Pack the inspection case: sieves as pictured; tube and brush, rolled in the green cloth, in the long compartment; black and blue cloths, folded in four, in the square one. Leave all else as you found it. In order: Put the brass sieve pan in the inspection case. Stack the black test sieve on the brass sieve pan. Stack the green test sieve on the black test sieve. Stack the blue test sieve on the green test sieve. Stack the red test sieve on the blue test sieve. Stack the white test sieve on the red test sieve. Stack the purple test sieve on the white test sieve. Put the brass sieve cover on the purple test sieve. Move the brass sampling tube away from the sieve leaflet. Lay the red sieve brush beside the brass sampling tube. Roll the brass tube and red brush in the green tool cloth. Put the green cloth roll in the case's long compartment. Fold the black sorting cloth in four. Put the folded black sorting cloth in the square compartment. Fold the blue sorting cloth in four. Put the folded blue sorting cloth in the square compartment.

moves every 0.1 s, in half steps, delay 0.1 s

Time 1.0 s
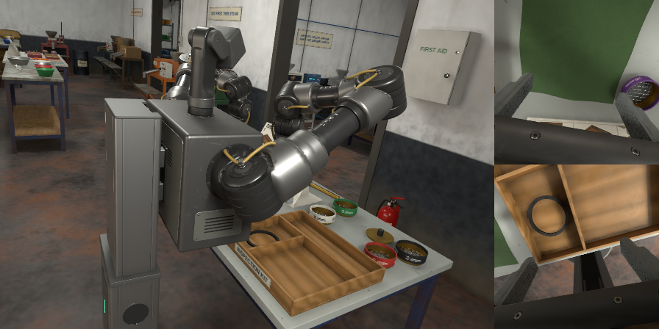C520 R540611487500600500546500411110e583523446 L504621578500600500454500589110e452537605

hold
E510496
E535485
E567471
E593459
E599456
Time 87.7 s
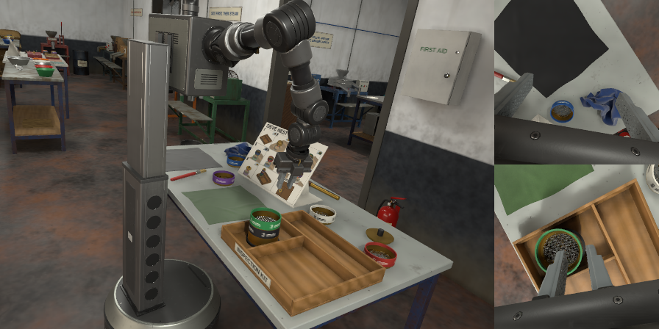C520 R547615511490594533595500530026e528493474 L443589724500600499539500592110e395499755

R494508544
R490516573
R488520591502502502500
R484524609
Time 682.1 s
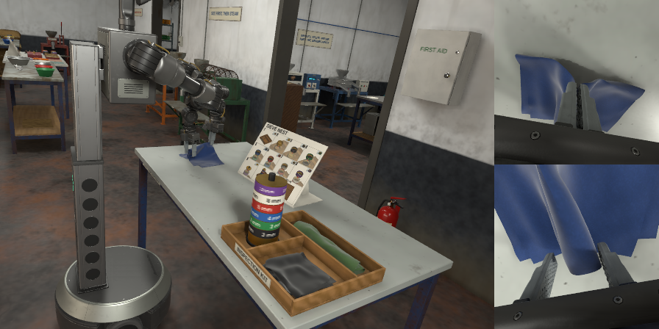C520 R445659693507599507572500431055e470569640 L469649719493599492574500433003e424556747

R501520498
R501520498
R500520500
R500518500
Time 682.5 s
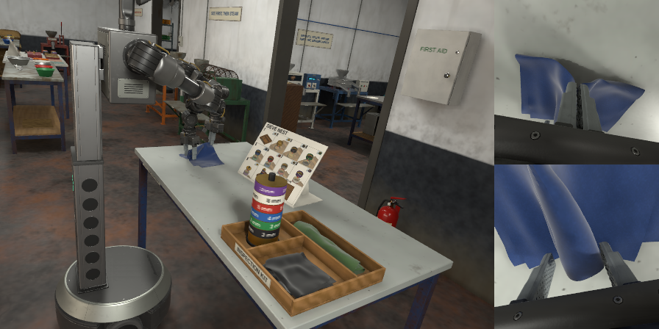C520 R445663693507599507572500431060e468572639 L469649719493599493574500433003e424556747

R498516499
R500512500
R500508500
hold
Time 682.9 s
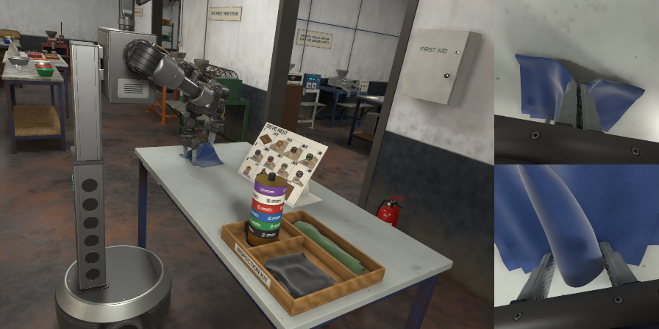C520 R445666693507599507572500431060e467574639 L469649719493599492574500433003e424556747

R501502498500500500505
hold
hold
hold
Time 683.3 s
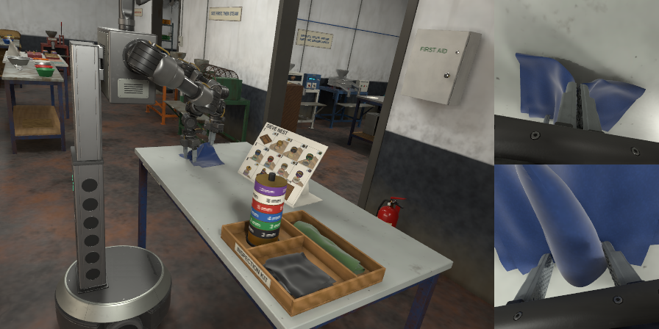C520 R445666693507599507572500431065e467574639 L469649719493599493574500433003e424556747

R501502498500500500505
hold
R500502500500500500505
hold
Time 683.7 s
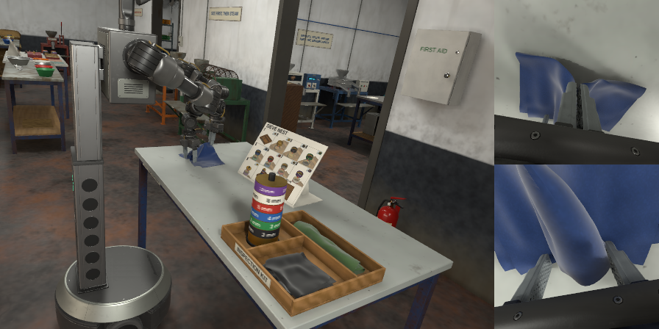C520 R445666693507599507572500431070e467574639 L469649719493599493574500433003e424556747

R502502501500500500506
hold
R503502499500500500505
hold
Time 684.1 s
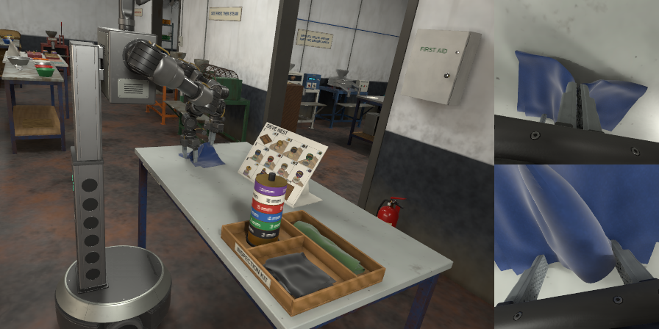C520 R445666693507599507572500431085e467574639 L469649719493599493574500433003e424556747

R503502499500500500505
hold
R502502501500500500505
hold
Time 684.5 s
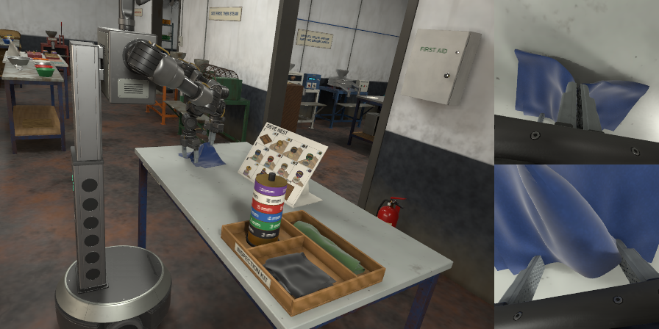C520 R445666693507599507572500431090e467574639 L469649719493599493574500433003e424556747

R500502500500500500505
hold
R501502498500500500505
hold
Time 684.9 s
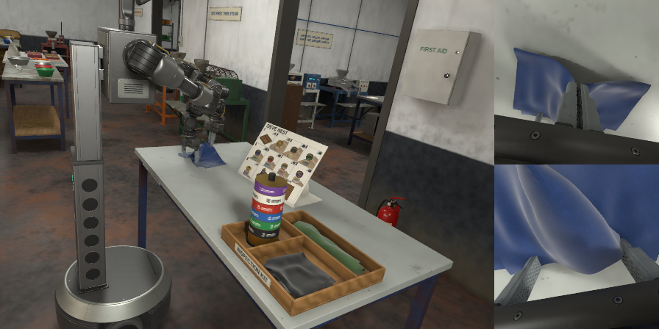C520 R445666693507599507572500431105e467574640 L469649719493599493574500433003e424556747

R503502499500500500505
hold
hold
hold
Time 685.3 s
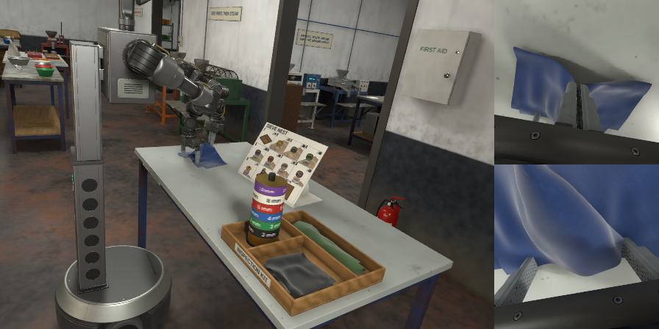C520 R445666693507599507572500431110e467574639 L469649719493599493574500433003e424556747

hold
R501496498500500500490
R500490496500500500490
R496486486503498499490
R493484476503496499460
R490486468504496497460
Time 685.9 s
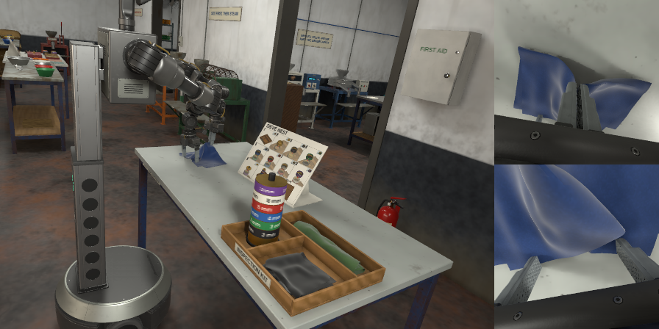C520 R445665693507599507572500431100e468573639 L469649719493599492574500433003e424556747

R491488466504496497460
R496492466504496497460
R504494466502496496460
R515496467502496496460e526494477
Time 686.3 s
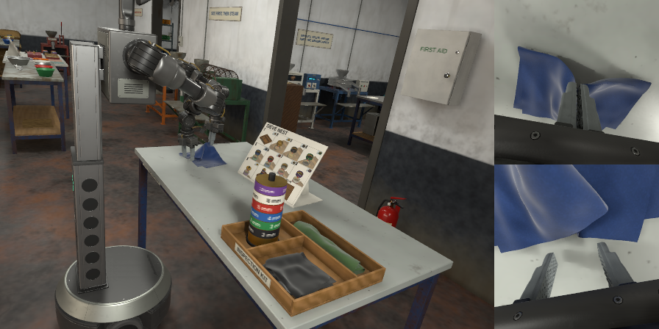C520 R443662686509599511574500433047e473574634 L469649719493599492574500433003e424556747

R523498469504496497467
R527498471504496497500
R529500470504496497500
R531500476504496497500
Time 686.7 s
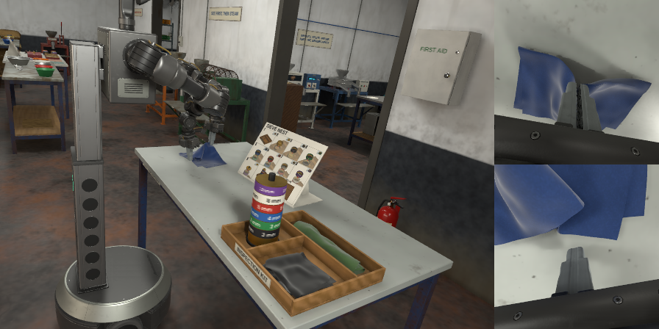C520 R448662679511599513576500435000e480573627 L469649719493599492574500433003e424556747

R533502481504496497500
R536504488
R536506492502498496500
R530508495
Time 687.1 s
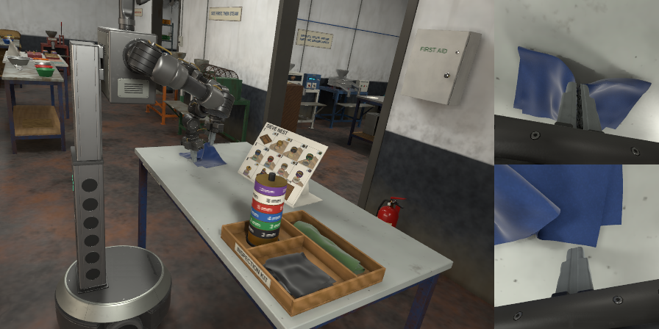C520 R454662676512598515578500437000e484573623 L469649719493599493574500433003e424556747

R521510500
R512510502
R507510504
R503510504
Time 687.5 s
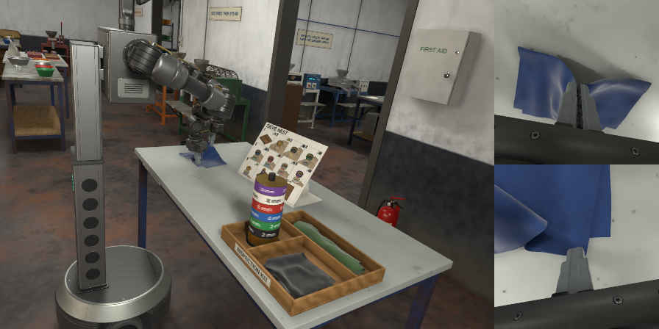C520 R458664676513598516578500438000e485573621 L469649719493599493574500433003e424556747

R501510503
R500510500
R501510498
hold
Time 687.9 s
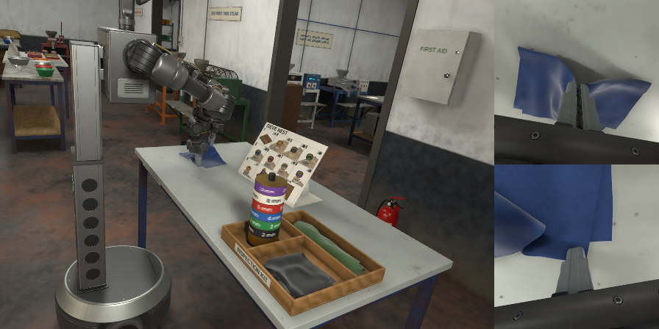C520 R459666676513598516578500438000e485574620 L469649719493599493574500433003e424556747

hold
R503504499500498500500
R505504498500496500500
R511504497500494500500
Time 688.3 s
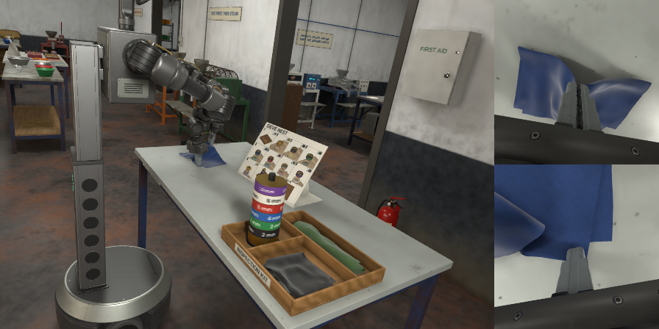C520 R459666676513598516579500438000e485574620 L469649719493599493574500433003e424556747

R514504494500494500500e511492492
R517504493500494500500e512490490
R517504493500492500500
R517504493500492500500
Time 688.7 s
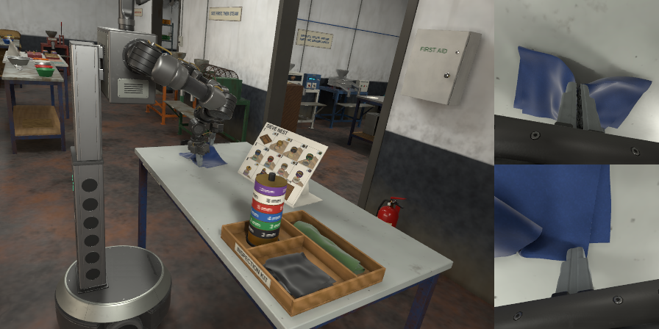C520 R461666676512598517581500441000e486573619 L469649719493599493574500433003e424556747

R517504493500492500500
R517504493500492500500
R519504494500492500500
R519504494500492500500
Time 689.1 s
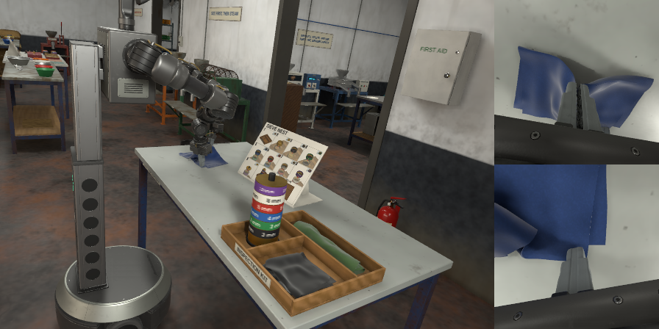C520 R464666675511598518584500446000e489571616 L469649719493599493574500433003e424556747

R516504495500492500500
R514504494498492499500
R514504494498494499500
R512504495500496500500
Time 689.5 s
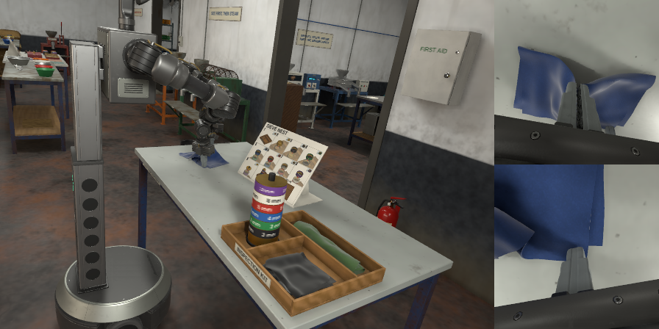C520 R467666674510598518587500451000e490570615 L469649719493599493574500433003e424556747

R509504496
R504504497500498500500
hold
R501504498
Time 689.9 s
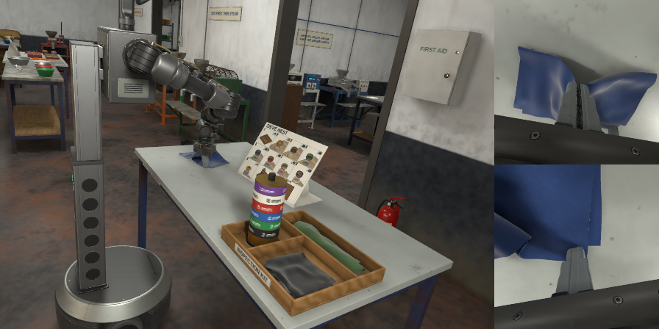C520 R468666674510598518588500452000e491570614 L469649719493599493574500433003e424556747

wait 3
R501500498 L500504500
R501496498 L500510500500500500510
R502488501497502501500 L500514500
R502482501 L500512500500500500524
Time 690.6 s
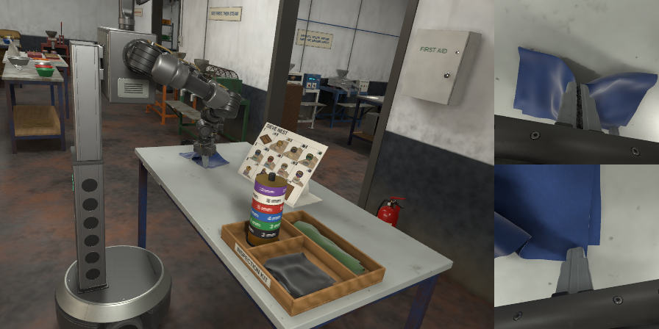C520 R468666673510598518588500452000e491570614 L469650719493599492574500433010e424557746

R501480503497502501500 L500510500
R503484504497502501500 L498506499500500500503
R506488510497504501500 L498502499
R509492514498506504500 L500496500
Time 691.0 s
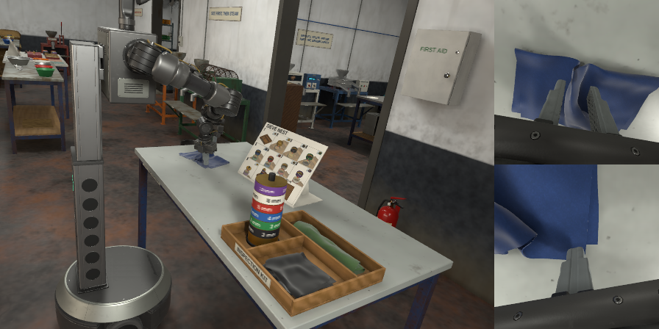C520 R469662674509598516587500451000e491568615 L469652719493599492574500433030e424558746

R510494515496506503500 L502486505
R512496516496506503500 L502476508
R514498516497506501500 L497466514e498466517
R513498518497506501500 L490464519e491458525
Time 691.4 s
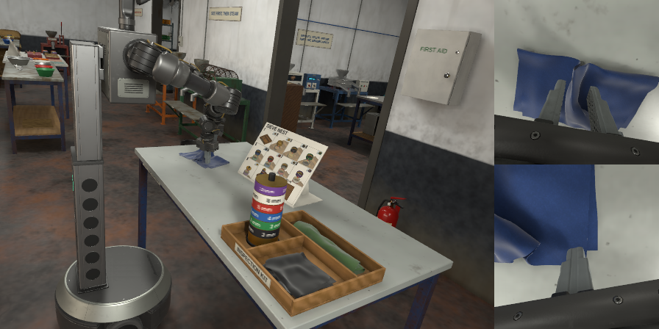C520 R471661677508599514585500447000e490567618 L469649720493599492574500433030e423555748

R513498518497506501500 L473474524500502500500e477466535
R513498518496506503500 L456492524500502500486e462488541
R513498518496506503500 L443508522e458502541
R513498518497506501500 L441514516500500500481
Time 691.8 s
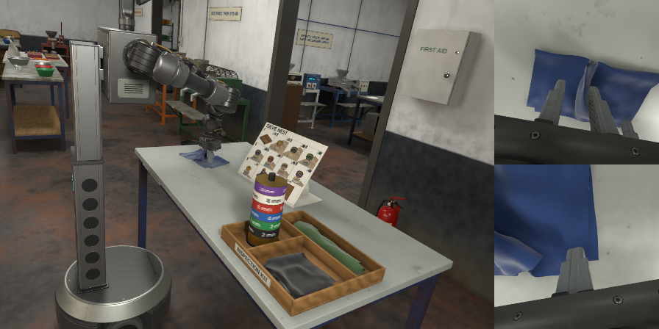C520 R473661680508599512583500444000e489566621 L464645724493599493573500432029e420551753

R513498518497506501500 L444524507
R514500516497506501500 L447530497499500502497
R512500516498506504500 L450540487
R511504513499506502500 L454542484500500500495
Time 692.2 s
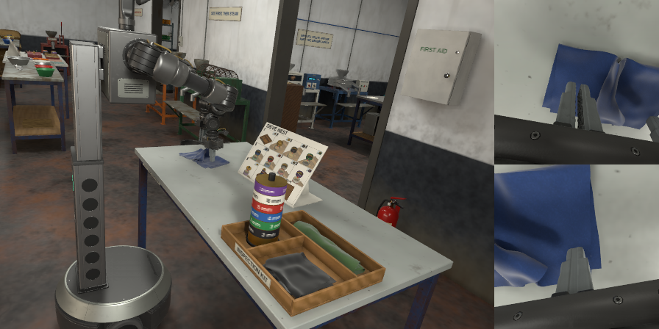C520 R476661684507599509580500440000e486566625 L452650725492599492573500432005e411555759

R510510512499506502500 L457544484
R508514511 L461542484
R507514508500504500500 L473542488
R504512505 L485540490
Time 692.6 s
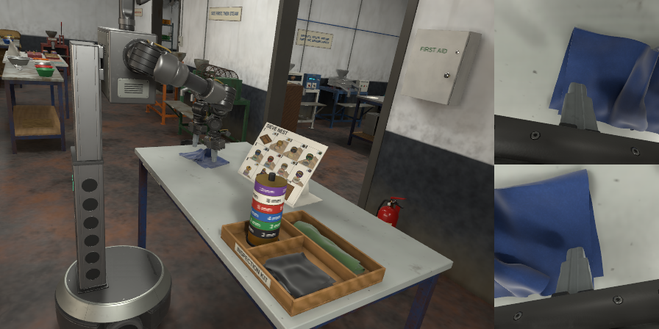C520 R478662686506600508578500438000e484566627 L445657723493599493573500432000e408560760

R504510502500502500500 L496530495
R502508501500502500500 L497524496
R501508503 L498516499
R500508500 L498512499
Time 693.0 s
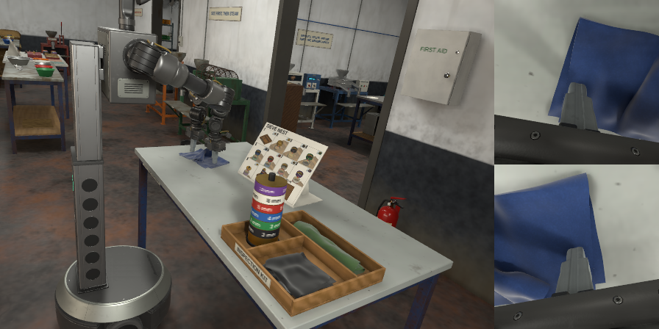C520 R479664687506599508577500437000e483567628 L443664721493599493573500432000e407564759

R500510500 L498510499
R501508498 L500510500
R500506500
hold
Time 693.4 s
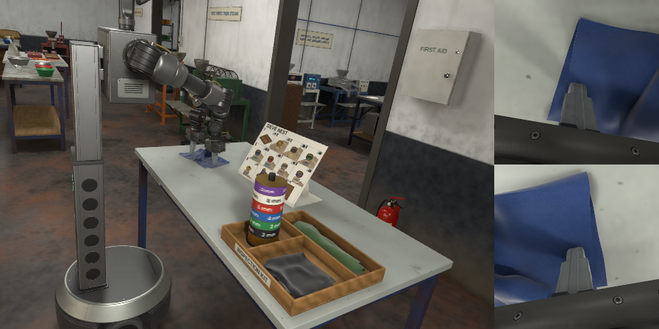C520 R479666687506599508577500436000e482569628 L443666721493599493573500432000e407565758

hold
hold
R501504498 L497504501
R504504497e502494501 L496504503
R506504494 L493504505
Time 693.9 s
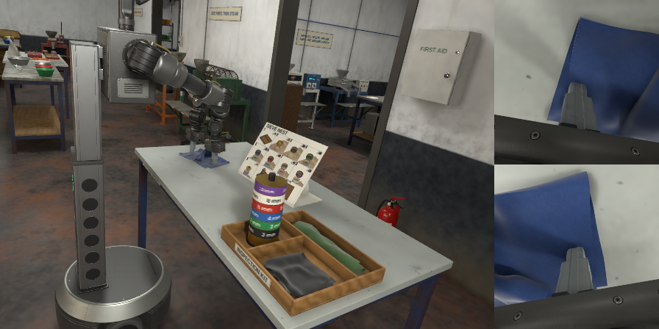C520 R479666687506599508577500436000e482569628 L443666721493599493573500432000e407565758

R508504493 L489504508
R509504491500502500500 L487504511
R511504492 L487504511
R512504490 L487504511
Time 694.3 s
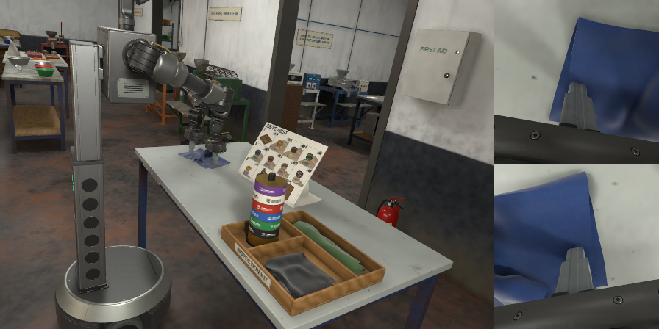C520 R480666686506599508577500436000e483568627 L441666723493599493573500432000e405565760

R509504491500502500500 L487504511
R509504491 L487504511
R509504491 L487504511
R512504490 L487504511
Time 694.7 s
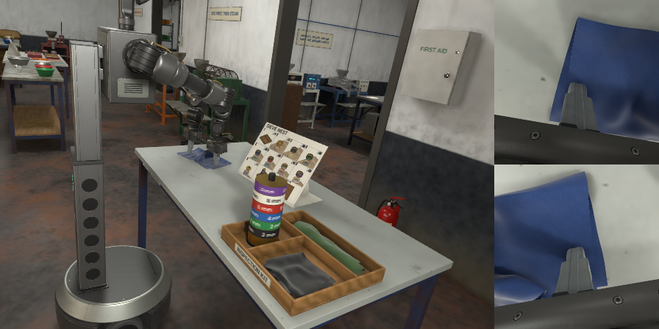C520 R482666684506599508576501435000e484568626 L439666725493599492573500432000e403565761

R511504492498502499500 L487504511
R511504492 L487504511
R509504491 L487504511
R510504490 L487504511
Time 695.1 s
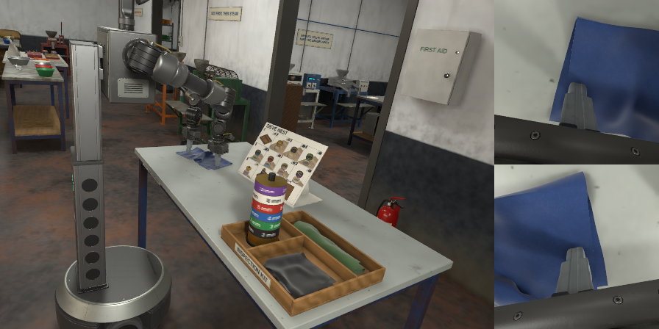C520 R483666683507599508576500435000e485567625 L437666726493599493573500432000e401565763

R509504491500502500500 L488504510
R508504493 L488504510
R508504493 L491504509
R507504495 L492504507
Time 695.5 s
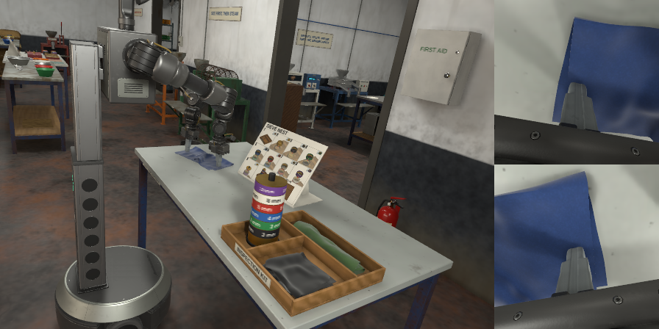C520 R485666681507599508575500434000e486567624 L435666728493599493573500432000e399564764

L494504506
R504504497
R504504497
hold
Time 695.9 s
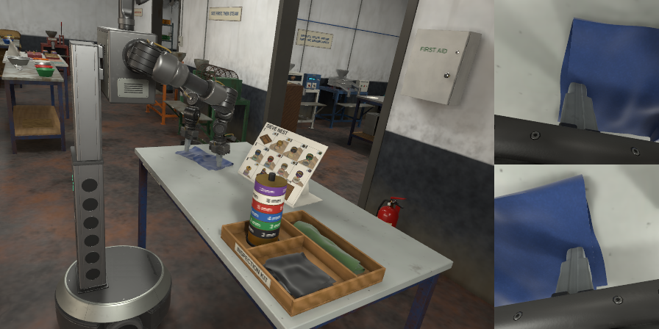C520 R485666681506599508575500434000e487567623 L434666729493599492573500432000e398564765

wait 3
R503498499 L499496502
R501490498 L497486501
R497482496 L497480494504498497500
R492480494501502498500 L493480487506498494500
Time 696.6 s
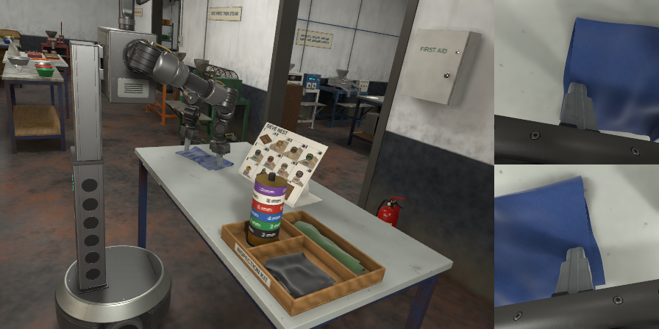C520 R486665681507600507575500434000e487567623 L434664729493599493573500432000e398564765

R483484484504502497500 L486488479509498491500
R476492476505504496500 L482494474512498490500
R474496472505504496500 L479500471513496489500
R473498474505504496500 L483500473514496487500e508508493
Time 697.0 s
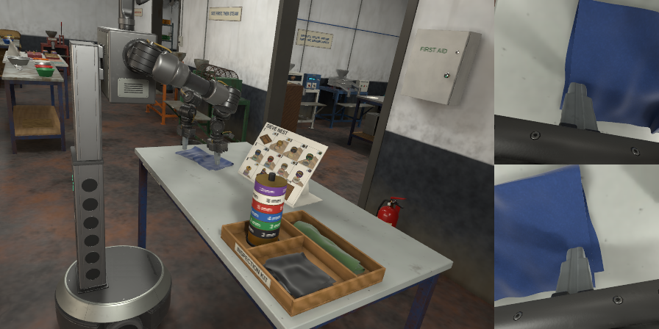C520 R481662677509599510573500432000e490567618 L431662724500600500575500434000e397564765

R473500474504504497500e511504479 L481500472514496487500
R473500474504504497500 L481498472514498487500
R476500473504504497500 L481498472513498489500
R476502476505502496500 L484500475514498491500
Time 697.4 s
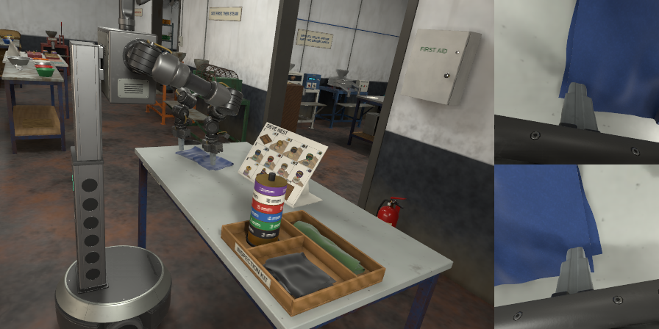C520 R476662672512599512572500430000e492568613 L427662719509599509576500435000e399566763

R483508482 L486504479511498492500
R489512487504500497500 L487510482507498495500
R491514491 L490514490505498496500
R494512494501500498500 L493514492
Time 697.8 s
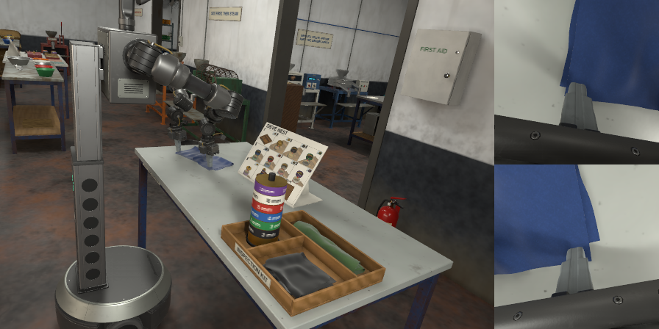C520 R474664669514598515571500430000e492570611 L425664715513598515577500436000e402570759

R495510497 L495514497
R498510499 L498512499
R500510500 L500510500
R500508500 L500506500
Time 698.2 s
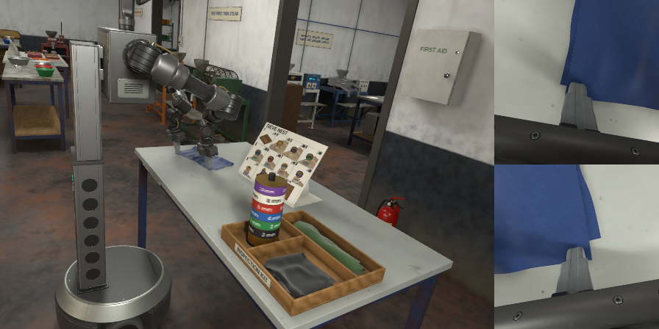C520 R473666669514598515571500430000e492571611 L424666715513598515577500436000e402571759

L500504500
hold
R504504500 L499504502500502500500
R506504501500498500500
R511504501500496500500 L500504504
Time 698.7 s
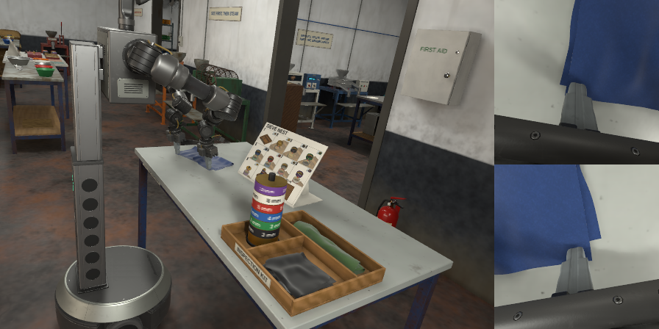C520 R473666669514598515571500430000e492572611 L424666715513598516577500436000e402572759

R512504502500494500500 L499504506502502501500
R515504501500492500500 L500504509502504501500
R515504501500492500500 L500504509
R515504501500492500500 L499504511500504500500
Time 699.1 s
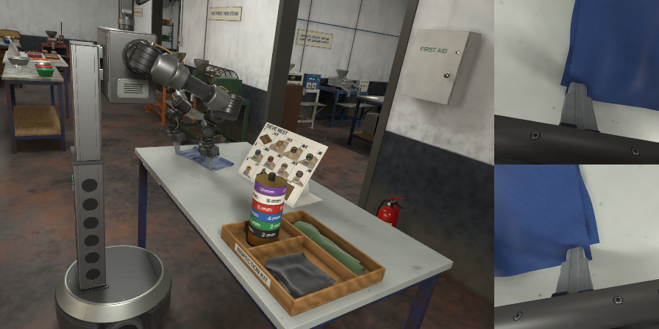C520 R475666669514598516574500433000e493571610 L424666716514598516575500434000e401571760

R515504501500492500500 L499504511500504500500
R515504501500492500500 L499504511499504502500
R514504503500492500500 L500504509499504502500
R514504503498494499500 L500504509500504500500
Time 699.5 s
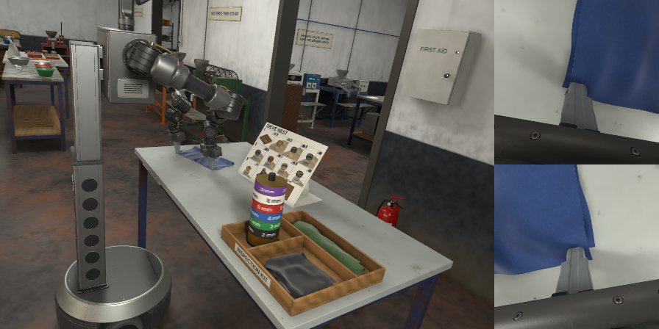C520 R477666669513598516578501437000e493570609 L424666717514598515574500433000e399571761

R512504502498494499500
R511504501 L499504506500502500500
R507504499500496500500
L500504504
